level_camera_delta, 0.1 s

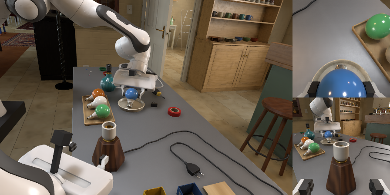R -112 331 352, 39 0 92, 92 0 -39, 80. L -31 371 795, -12 72 -68, -98 0 17, 59. Camera 441, 4 43 90, 100 -10 0

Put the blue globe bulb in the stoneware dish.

R500500500 L500507500500500500495
